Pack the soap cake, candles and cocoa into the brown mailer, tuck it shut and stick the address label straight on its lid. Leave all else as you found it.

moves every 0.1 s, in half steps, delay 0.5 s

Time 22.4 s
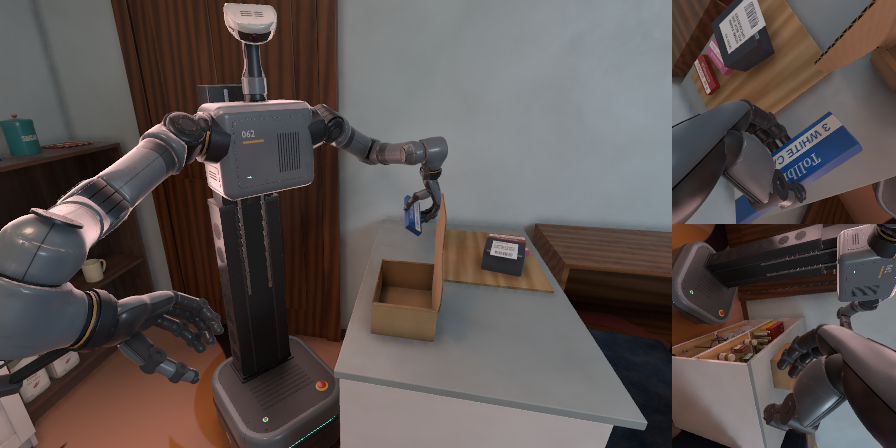C522 R449588348567574504494500600045t517516623i526578624m506578624r485578621e391553402 L562603524442575532420440497049t517487624i526422625m506421624r485421621e533564592

L479532375474508462500e529558406
L480534374470510455500e515568408
L479534382466512453500e504564416
L479532396465512451500
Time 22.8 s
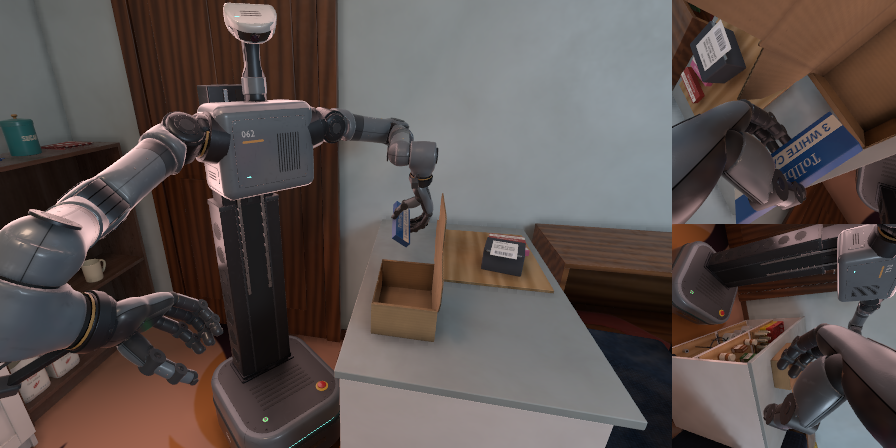C522 R449588348567574504494500600045t517516623i526578624m506578624r485578621e391553402 L550603502444576533419442497049t517487624i526422625m506421624r485421621e553545579

L480526417467510457500
L483518442472510466500
L491510468482506481500
L497504488492502491500
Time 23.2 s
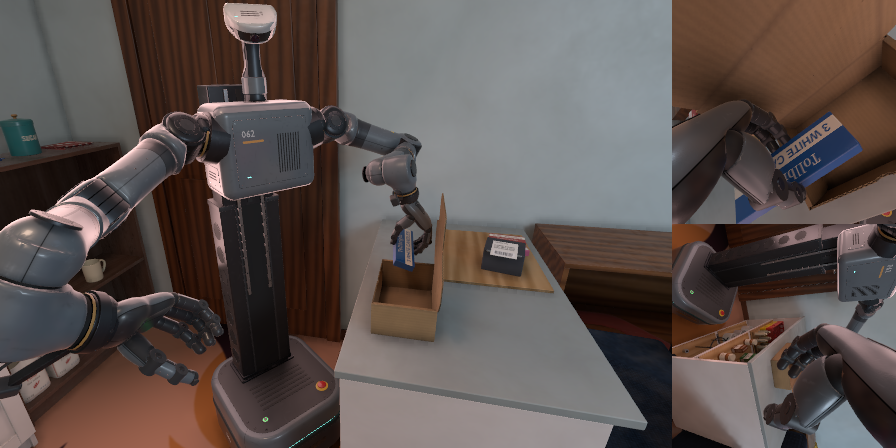C522 R449589347567574504494500600045t517516623i526578624m506578624r485578621e391553402 L546610475470593521406467512049t517488624i526422625m506421624r485421621e560557559

hold
hold
L507520500
L513546501
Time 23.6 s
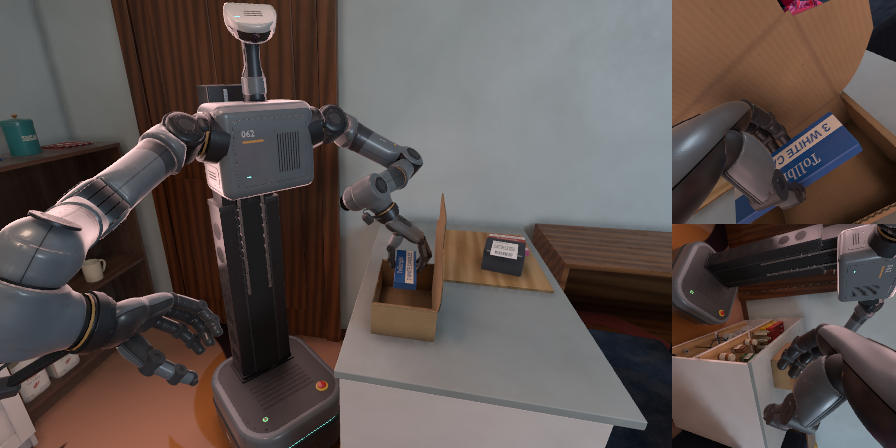C522 R449589347567574504494500600045t517516623i526578624m506578624r485578621e391553402 L544616459499600502403498523049t517488624i526422625m506421624r485421621e558566547

L511566502
L506576501
L500580500e489520498
L499578498e489518495
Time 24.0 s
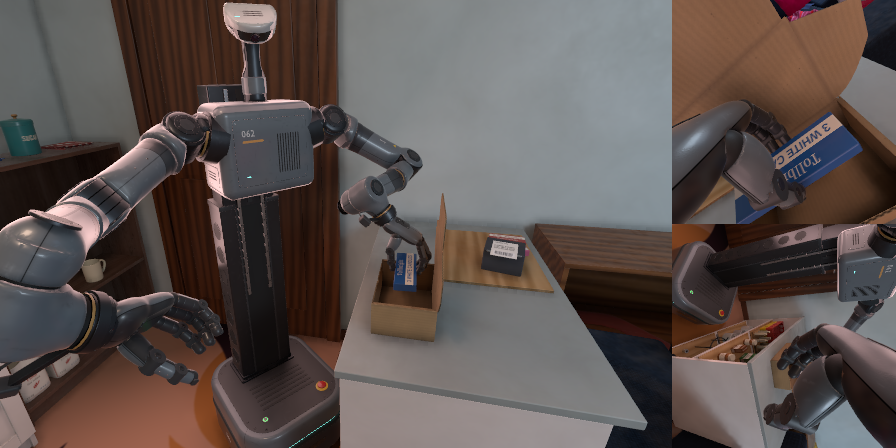C522 R449588347567574504494500600045t517516623i526578624m506578624r485578621e391553402 L544616458500600500403500523049t517488624i526422625m506421624r485421621e558567546

L500562500
L500544500t501483498i500509499m500506499r500502500
L499524503t500494500i500503500m500502500r500501500
L498510501t500501500i500499500m500499500r500499500
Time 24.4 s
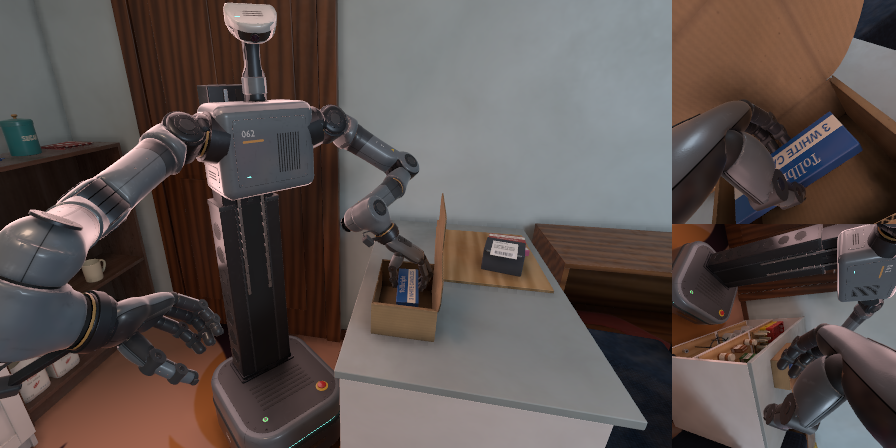C522 R449588348567574504494500600045t517516623i526578624m506578624r485578621e391553402 L545631459500600500403500523049t517488624i526422625m506421624r485421621e556571547

L500502500t500501500i500499500m500499500r500499500
Lt500502500i500498500m500498500r500498500
Lt500502500i500498500m500498500r500497500
Lt500505500i501494500m500494500r499494500
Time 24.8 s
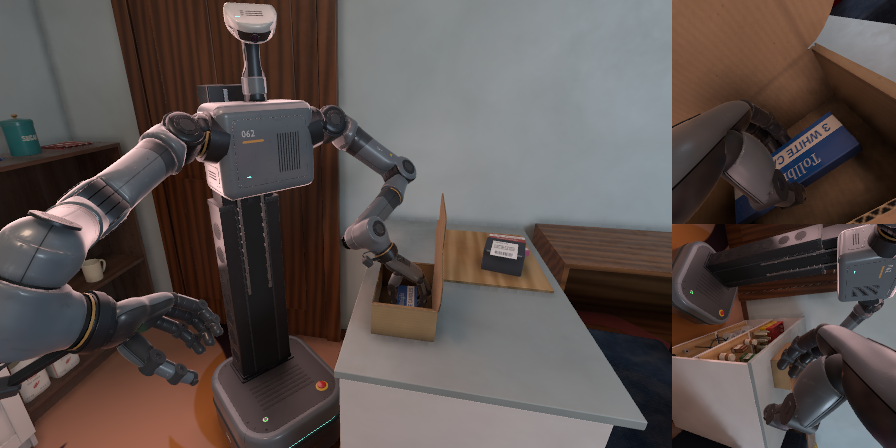C522 R449589347567574504494500600045t517516623i526578624m506578624r485578621e391553402 L546644458500600500403500523050t517488624i526421625m506421624r485421621e553575546

Lt500507500i501492500m500492500r499492500
Lt500505500m500493500
hold
L500484500
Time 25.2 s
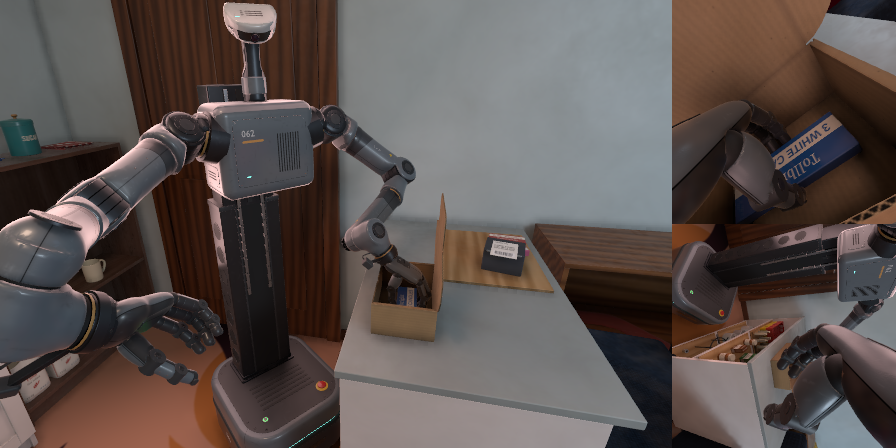C522 R449589347567574504494500600045t517516623i526578624m506578624r485578621e391553402 L545644458500600500403500523054t517490624i527419625m506419625r484419621e553575546

L500462500r500499500
L498436501
L498418504501500502500e518472502
L497418517509492506500e518472498
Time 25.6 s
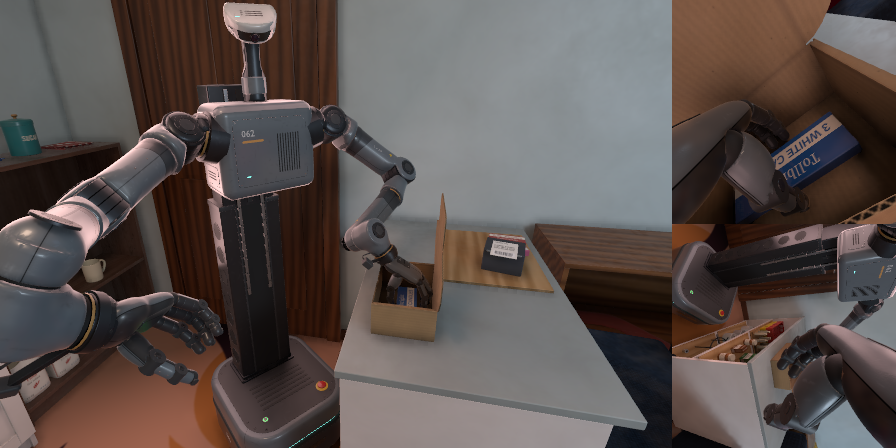C522 R449588347567574504494500600045t517516623i526578624m506578624r485578621e391553402 L545644458500600500403500523068t517496624i527412625m506411625r484411621e553575546

L495426535521482513500e513480494
L494440559532472519500e506490498
L495454583538464525500t500502500i500497500m500497500r500497500e513474506
L502466604539460527500t500504500i500495500m500495500r500496500e529432522
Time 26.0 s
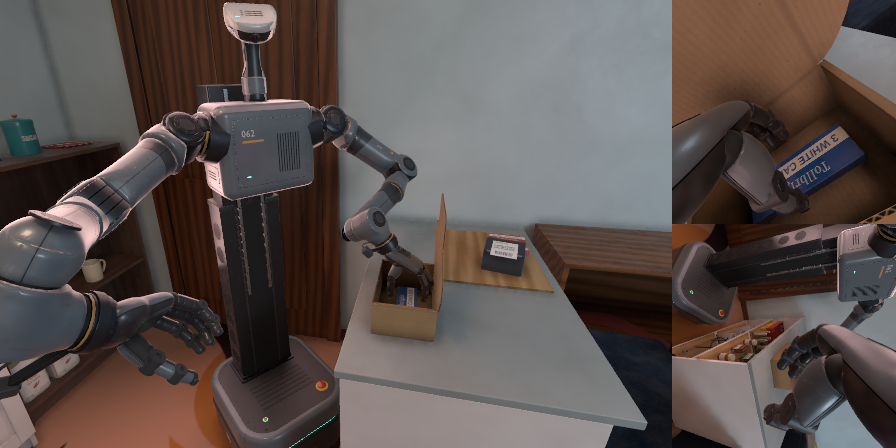C522 R449589347567574504494500600045t517516623i526578624m506578624r485578621e391553402 L545634459500600500403500523069t516497624i527411625m506411625r484410621e554573547

L511474618539458527500m500496500e531408542
L523480629536460524500r500498500e519398564
L533486632527464523500e501398584
L543490633521468520500
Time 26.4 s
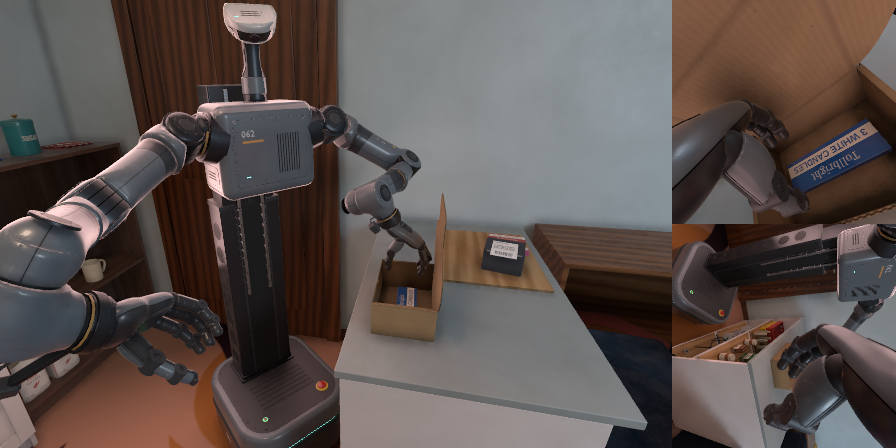C522 R449589347567574504494500600045t517516623i526578624m506578624r485578621e391553402 L544620469488598515401487507069t517497624i527411625m506410625r484410621e557568547

L551492630516470516500
L560496629511472509500
L566498624508476504500
L575498616503478498500
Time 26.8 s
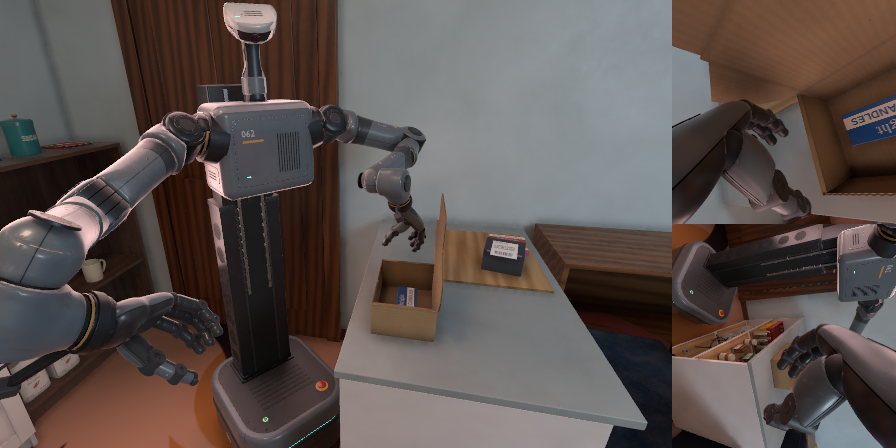C522 R449589347567574504494500600045t517516623i526578624m506578624r485578621e391553402 L546614495464588532408472473078t516501624i528406625m506406625r483406621e562551557

L587498608499476491500
L600502592496476483500
L612504577492476474500
L622508563491474468500
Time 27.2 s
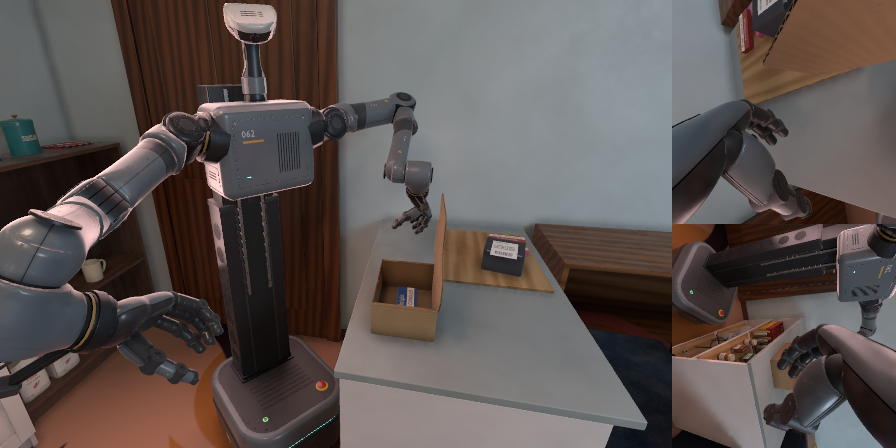C522 R449588348567574504494500600045t517516623i526578624m506578624r485578621e391553402 L557613523449580531419467451078t516501624i528406625m506406625r483406621e557525574

L624510549492474467500
L625514539492474467500
L627516535491474465500
L627518531491474465500
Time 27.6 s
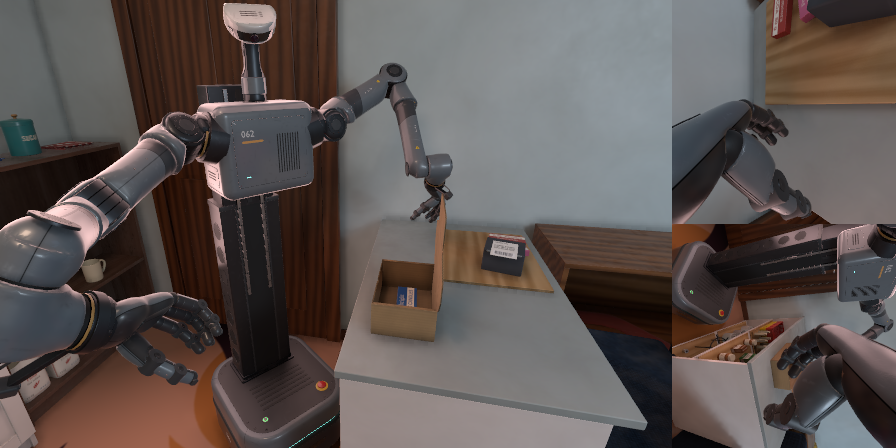C522 R449588347567574504494500600045t517516623i526578624m506578624r485578621e391553402 L576613544450584521427472438078t516501624i528406625m506406625r483406621e548502575

L626520526494472466500
L627522524494472466500
L627524524493472464500
L623528521494472466500
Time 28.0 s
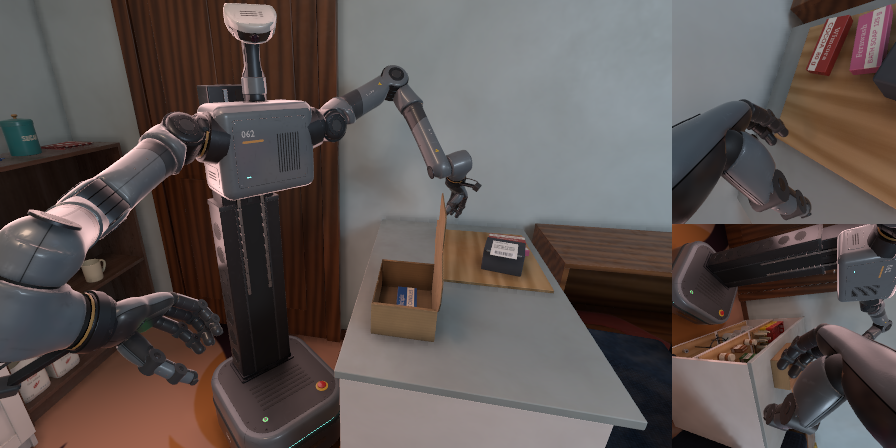C522 R449588347567574504494500600045t517516623i526578624m506578624r485578621e391553402 L604616554469595507435484426078t516501624i528406625m506406625r483406621e549504575

L615532517493472468500e524604457
L587536512495478474500e520588451
L557536505498486482500
L527530501499492488500
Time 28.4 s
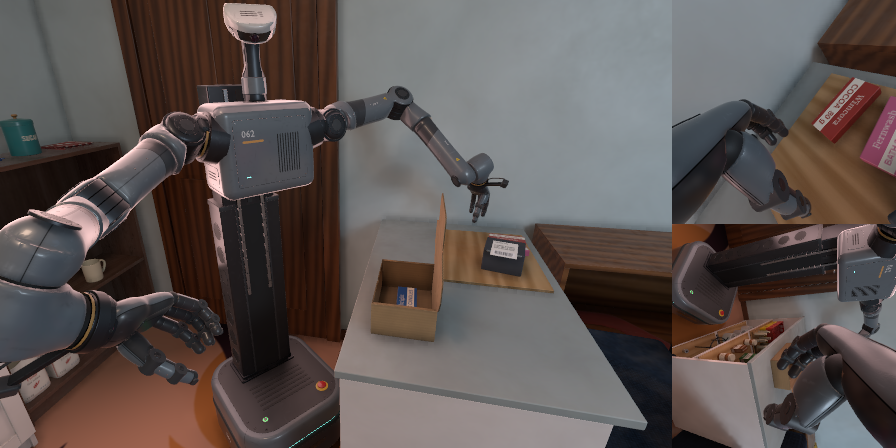C522 R449588348567574504494500600045t517516623i526578624m506578624r485578621e391553402 L633620560493600498449495414078t516501624i528406625m506406625r483406621e554520577

hold
L499504496
L498502497500500500500
hold
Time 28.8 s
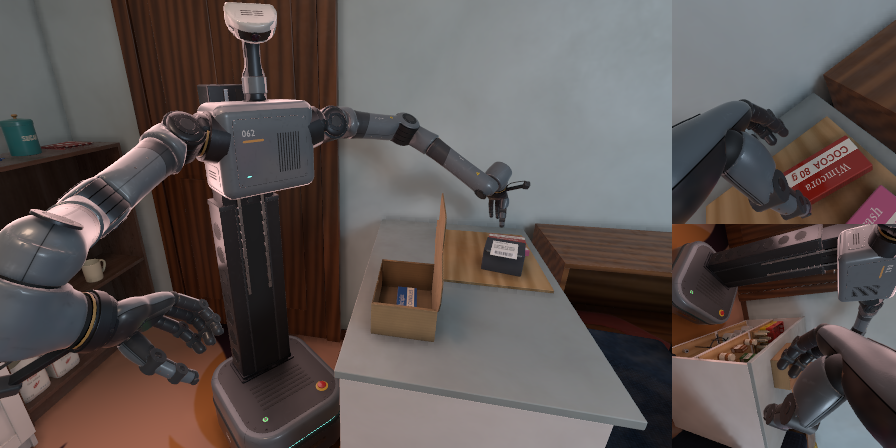C522 R449589348567574504494500600045t517516623i526578624m506578624r485578621e391553402 L655627564513599494464499407078t516501624i528406625m506406625r483406621e559541569

hold
L501514494500502500500
L502530492
L503542491500502500500
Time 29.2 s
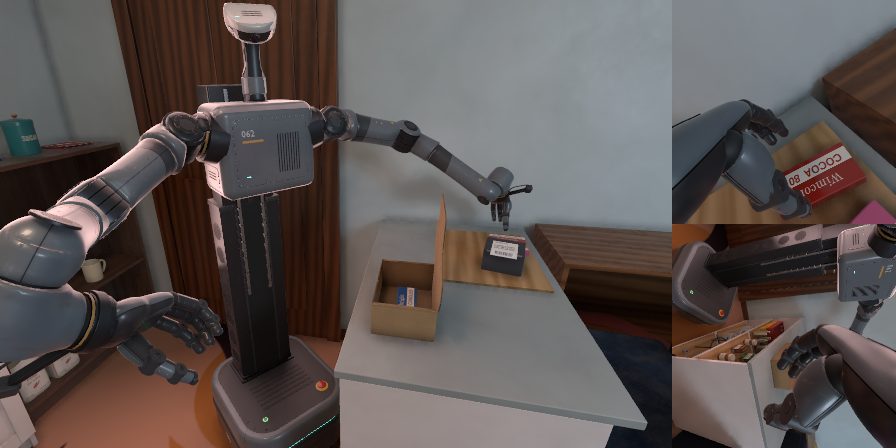C522 R449588348567574504494500600045t517516623i526578624m506578624r485578621e391553402 L658629564517598494466500406078t516501624i528406625m506406625r483406621e560547566

L504548492500502500500t500501500m500501500r500501500
L503544493500502500500t500495500i499506500m500507500r501507500
L501534497t500490500i499511500m500512500r501512500
L500520500i499511500m500512500r501512500
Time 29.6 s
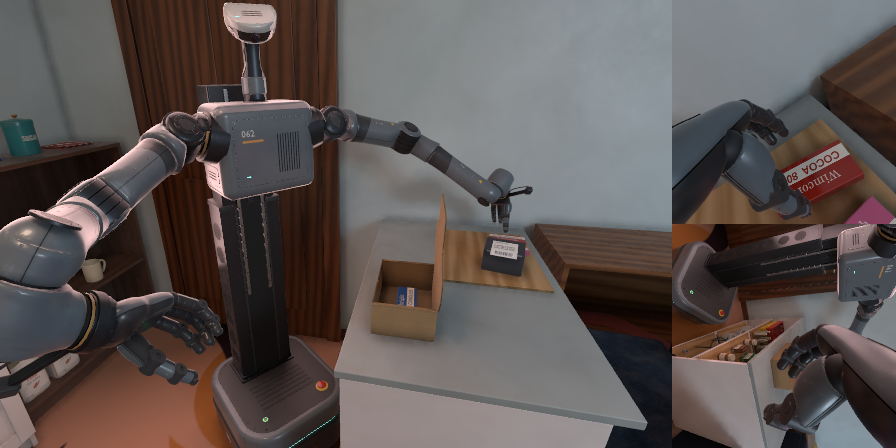C522 R449588348567574504494500600045t517516623i526578624m506578624r485578621e391553402 L658631563516598494465500406078t516501624i528406625m506406625r483406621e560548565

L498514501t500491500i499511500m500510500r501510500
Lt500491500i500504500m500505500r500505500
L500502500t500503500i500505500m500500499r500503500
Lt500496500i500502500m500501500r500501500
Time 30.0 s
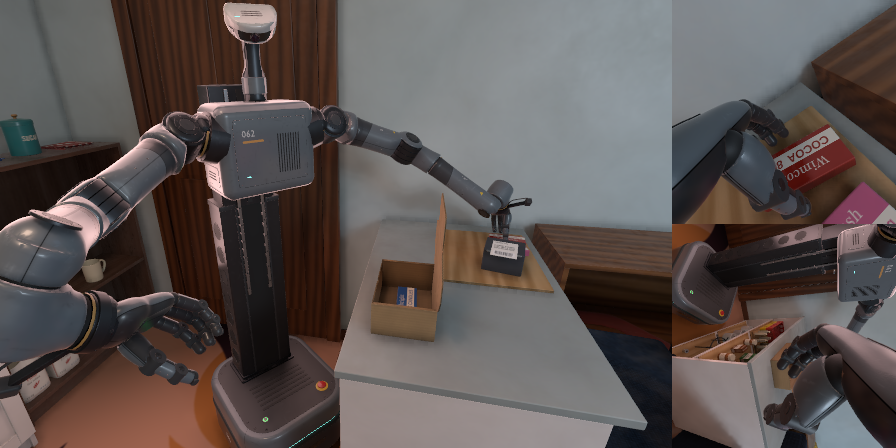C522 R449588347567574504494500600045t517516623i526578624m506578624r485578621e391553402 L659641562516599494464500407072t516499624i528410625m506410625r484410621e560556559

L500502500t501488499i500507499m500504499r500502500
Lt502478497i499510498m500506499r500502500
Lt501479498r500503500
Lt501478497i499512498m500508499
L498484501i499513498m500509499
L496462501
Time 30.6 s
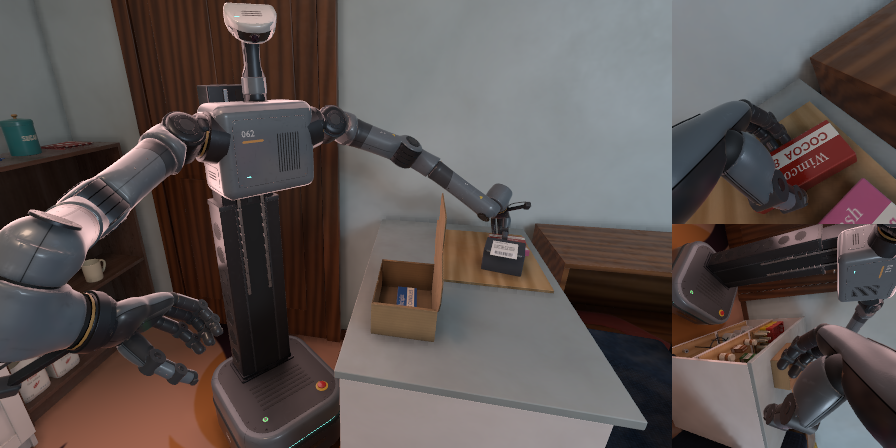C522 R449588347567574504494500600045t517516623i526578624m506578624r485578621e391553402 L659643562516598494464500407054t517491624i527420625m506420624r485421621e560559556

L476438504502504503500
L451416499503510508500e486408587
L423410493505516511500
L403416485506520516500
L391432477508522519500
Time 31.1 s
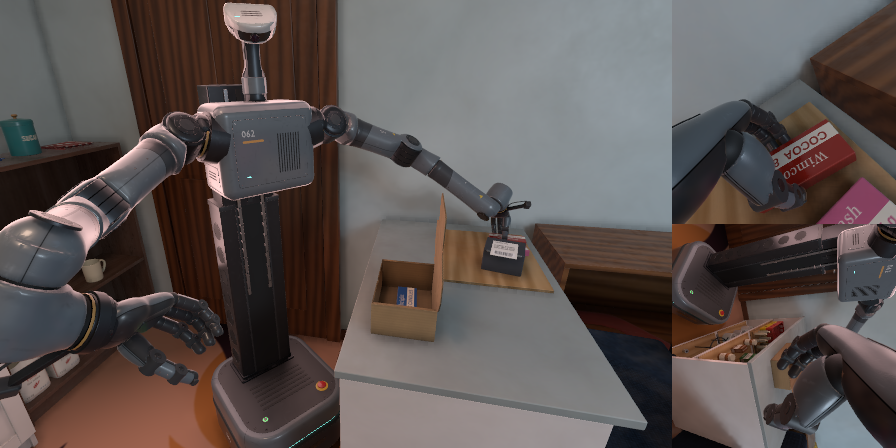C522 R449589347567574504494500600045t517516623i526578624m506578624r485578621e391553402 L659641562516598494464500407052t517490624i526421624m506421625r485421621e560558558

L387442472509522521500
L381456469509522521500
L377468467510522522500
L374482466510524522500
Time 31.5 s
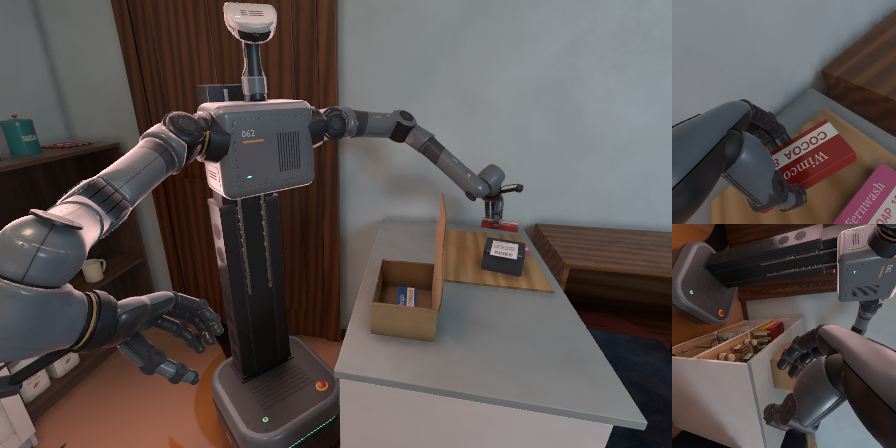C522 R449588348567574504494500600045t517516623i526578624m506578624r485578621e391553402 L646625561510599496456501410052t516490624i526421624m506421625r485421621e557539574

L374492466510524522500
L372502460511524524500
R503500501 L375508454513522523500
L383510444513522523500
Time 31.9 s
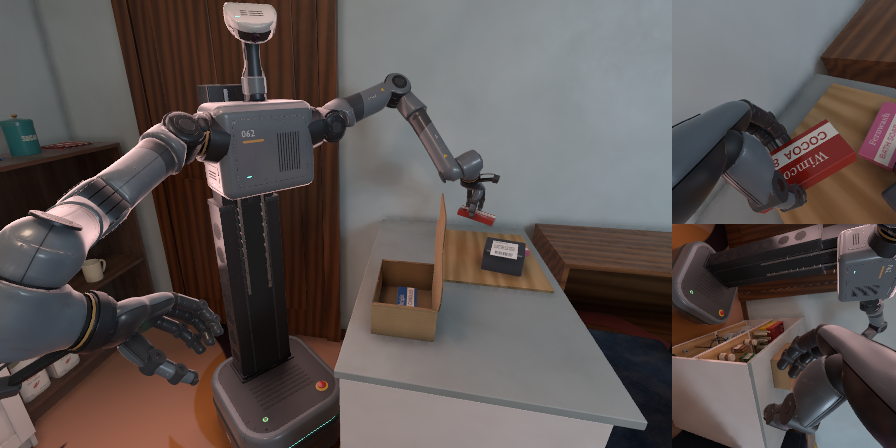C522 R449589347567574504494500600045t517516623i526578624m506578624r485578621e391553402 L620614555497600502442500418052t516490624i526421624m506421625r485421621e551510576

L388510430513520523500
L396508416512518521500
L403504406511518519500
R497500499 L416496395506518516500e542666515
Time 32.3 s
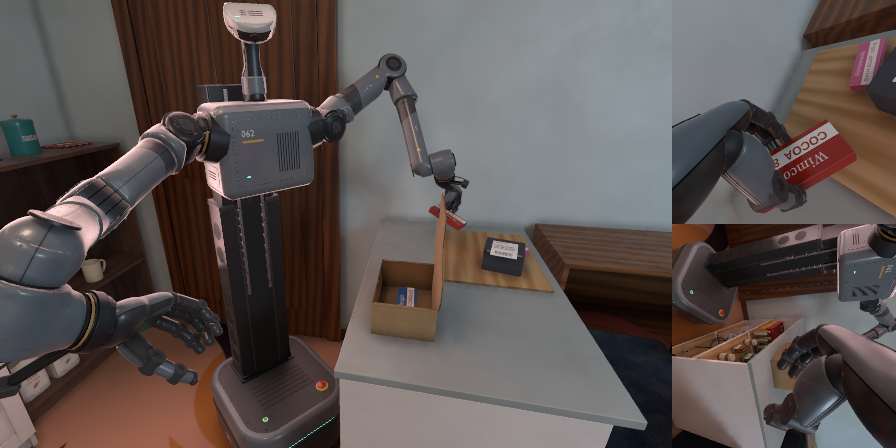C522 R449588347567574504494500600045t517516623i526578624m506578624r485578621e391553402 L592612547483598512429496430052t516490624i526421624m506421625r485421621e546496572

Re500502500 L424490387502520511500e537672483
L436484379495522503500e534646446
L445482375487524499500e533592423
L452484371479526494500e532554411
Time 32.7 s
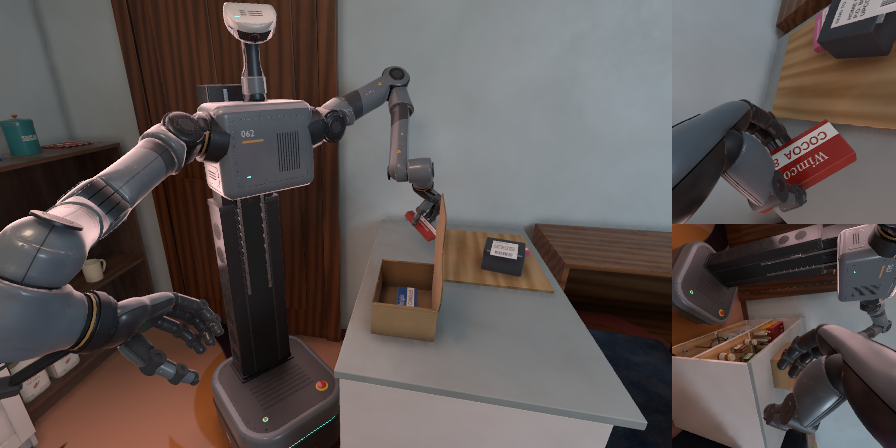C522 R449589348567574504494500600045t517516623i526578624m506578624r485578621e391553402 L569613532471593525420491440052t516490624i526421624m506421625r485421621e550505574

L460490372473530489500e526536413
L467506378467534486500e515536425
Re496494498 L472526386461538485500e502538446
L478542399458542485500
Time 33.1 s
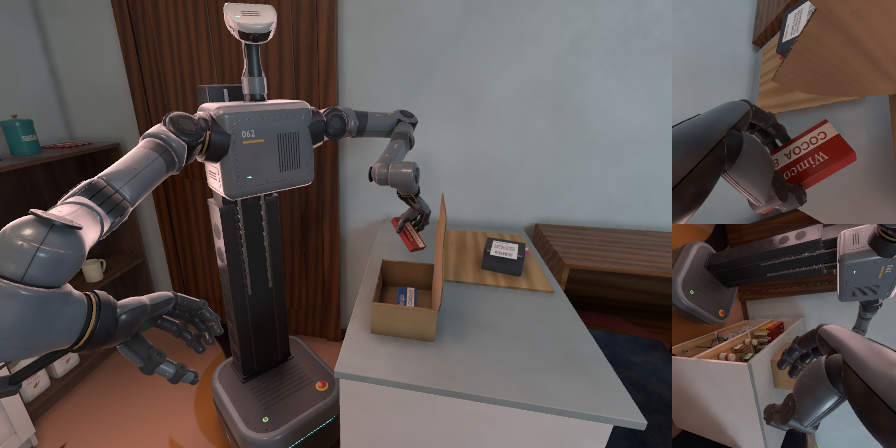C522 R449588347567574504494500600045t517516623i526578624m506578624r485578621e391553402 L554610508471591528413487453052t516490624i526421624m506421625r485421621e558539572

R501498502 L483550413457544483500
L484548433461540485500e485538510
L488538453468534488500
L494524473480522492500
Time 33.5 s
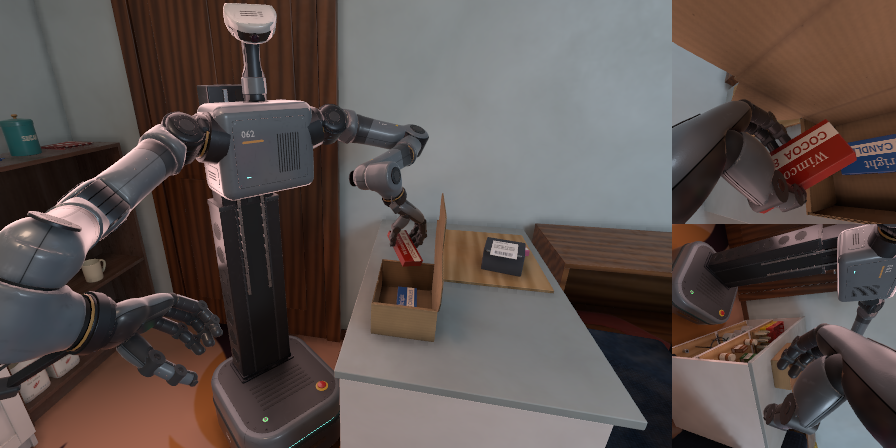C522 R449589347567574504494500600045t517516623i526578624m506578624r485578621e391553402 L546611481484598514403488478052t516490624i526421624m506421625r485421621e564549553

L498510489491508497500
hold
L500500500498500501500
hold
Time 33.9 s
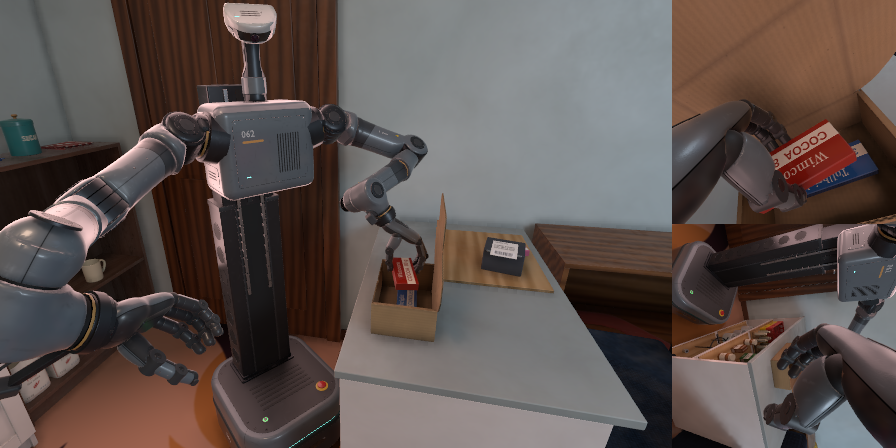C522 R449589347567574504494500600045t517516623i526578624m506578624r485578621e391553402 L543620463496599489401497510052t516490624i526421624m506421625r485421621e562557549

hold
L504514502500504500500
L507532503500508500500
L509548503500510500500
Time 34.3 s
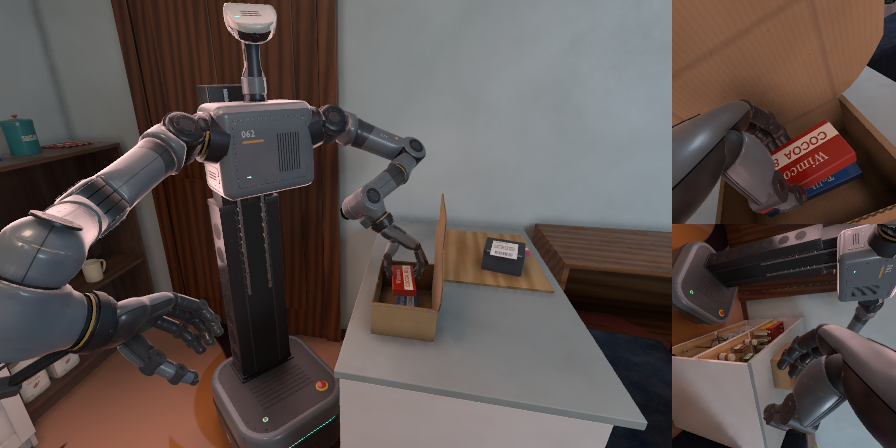C522 R449589347567574504494500600045t517516623i526578624m506578624r485578621e391553402 L542622460497599483401500516052t516490624i526421624m506421625r485421621e561559550

L508558504500508500500
L504558502e494516499
L501548502500502500500t502480498i500510499m500507498r500503499
L500530500t501491500i500505500m500503500r500501500
L498516501t500501500i500499500m500499500r500499500
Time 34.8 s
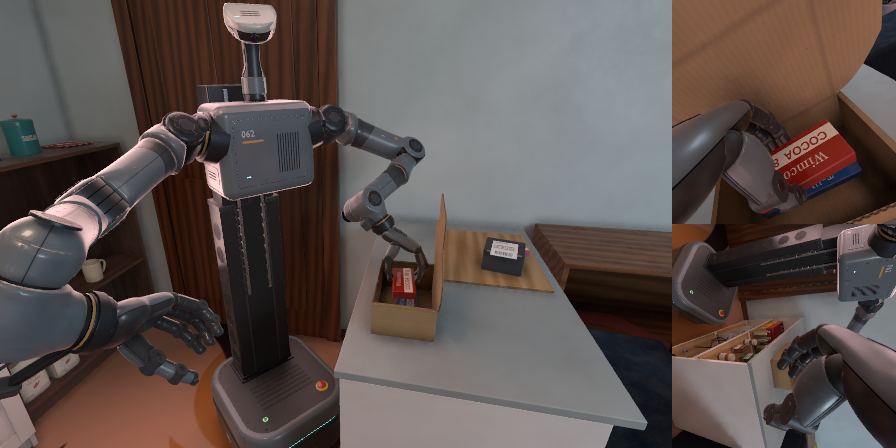C522 R449589348567574504494500600045t517516623i526578624m506578624r485578621e391553402 L543625460497598483402500519052t516490624i526421624m506421625r485421621e561559551

L500506500
Lt500501500i500498500m500498500r500498500
Lt500501500i500498500m500498500r500497500
Lt500503500i500496500m500496500r500496500
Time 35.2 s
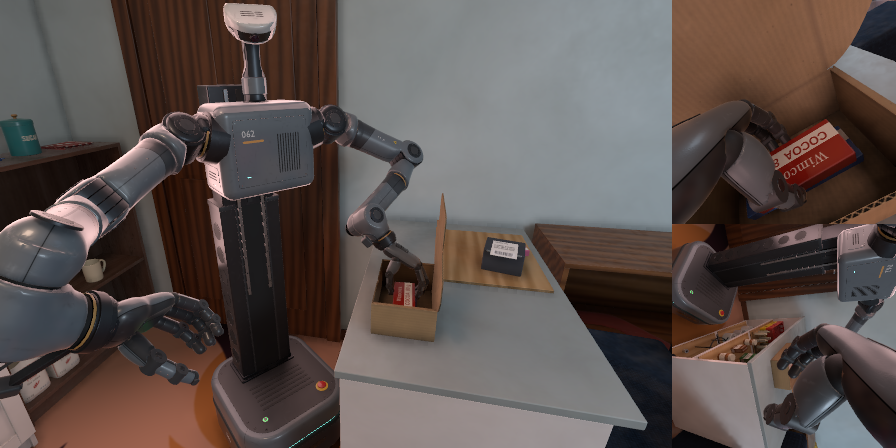C522 R449589348567574504494500600045t517516623i526578624m506578624r485578621e391553402 L544637461496599483403500523052t517490624i526421624m506421625r485422621e559563551

Lt500508500i501491500m500490500r499489500
Lt500507500r499491500
Lt500503500
L500498500t500499500i500498500
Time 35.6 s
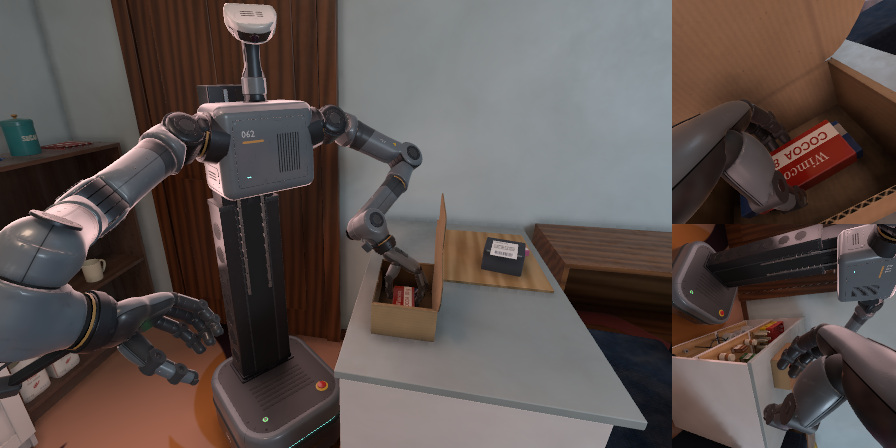C522 R449589348567574504494500600045t517516623i526578624m506578624r485578621e391553402 L544639461496599483403500523056t517493624i527419625m506420625r484420621e559564551

L500482500
L500460500
L497438499503496501500t500499500
L494424499508488502500e512478482
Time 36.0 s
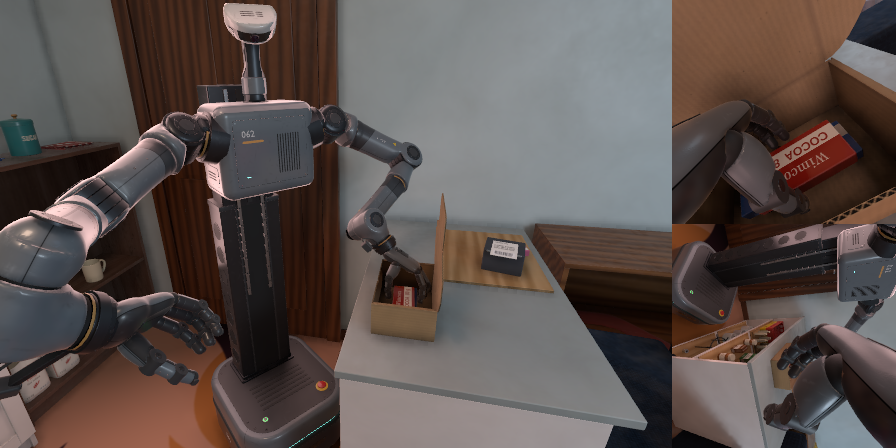C522 R449589348567574504494500600045t517516623i526578624m506578624r485578621e391553402 L544639461496599483403500523071t517499624i527411625m506411625r484411621e559564551

L489430498518474502500
R499500498 L487448499529458504500i500501500m500501500r500501500
L488458511532454505500t500498500i500502500
L493458522529456504500t500501500i500501500e511482437
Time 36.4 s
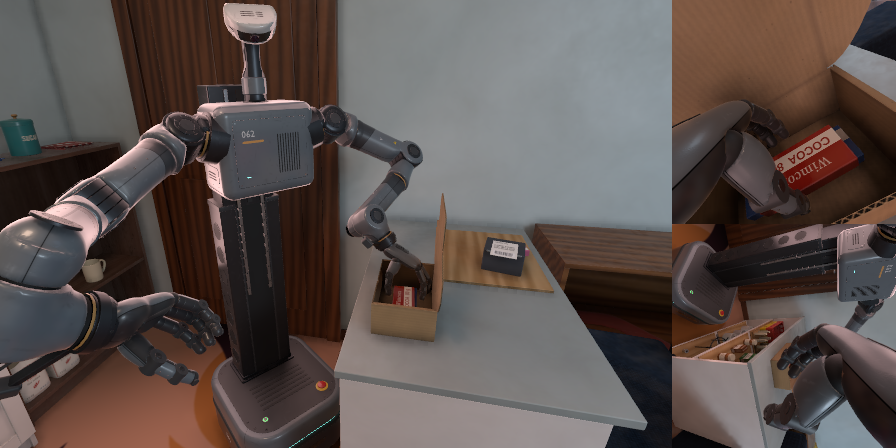C522 R449589348567574504494500600045t517516623i526578624m506578624r485578621e391553402 L544635461496598483403500523072t517498624i528410625m506409625r483409621e560562552

L501450538524458503500t500499500i500499500m500499500e537402444
L514428560523454502500i500499500m500500499e544348466
L527412583520448501500m500500499e529344504
R501500502 L540408596517450501500m500501500e513372552
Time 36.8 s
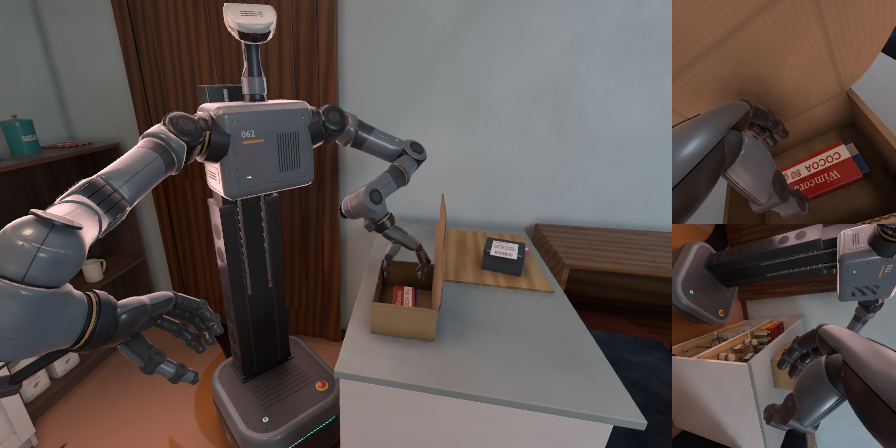C522 R449588348567574504494500600045t517516623i526578624m506578624r485578621e391553402 L543622461496600495400496504072t517498624i528410625m506409625r483409621e561562544

Re503504501 L554416599513454501500m500500501e496394580
L571432599509456499500e482404596
L586452596505458497500e470430599
R499498498 L601470589501462494500e464450597
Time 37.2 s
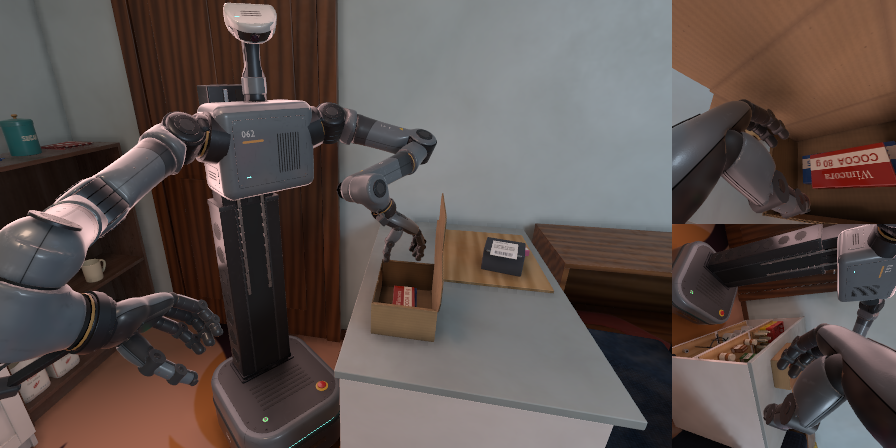C522 R449589347567574504494500600045t517516623i526578624m506578624r485578621e391552402 L543610470493599511404496472071t517497624i528410625m506410625r484410621e566546534

L610486585500464493500
L614504577496468491500
R500500500 L618518572494470487500
L619528567493474486500
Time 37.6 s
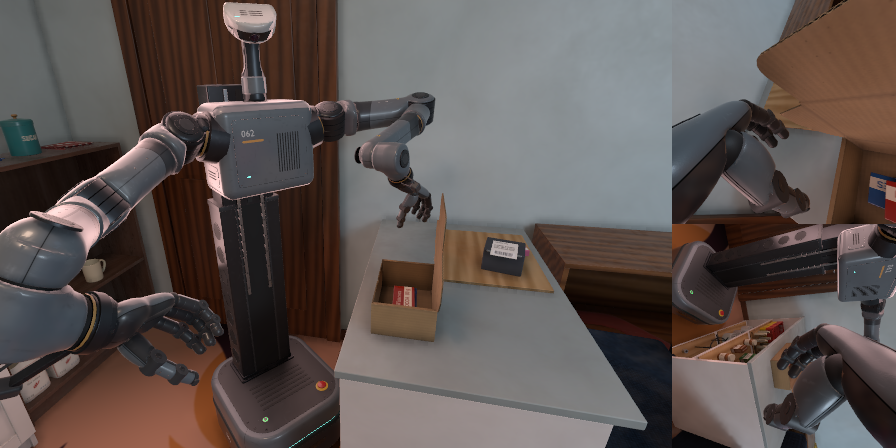C522 R449589348567574504494500600045t517516623i526578624m506578624r485578621e391553402 L554593490489598517420501440070t517497624i528410625m506410625r484410621e566521549

L620534561493476486500
L622540556493476486500
L621544551492476484500
R500500500 L620548547492474484500
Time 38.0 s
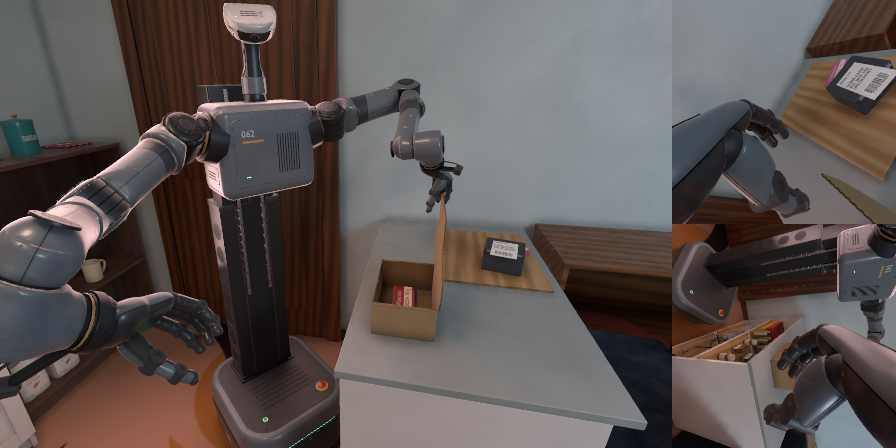C522 R449588347567574504494500600045t517516623i526578624m506578624r485578621e391553402 L577590508489599513439504421070t517497624i528410625m506410625r484410621e558513567

L619552545492474484500
L618554544493476483500
L617554542493476483500
L615556539493476483500
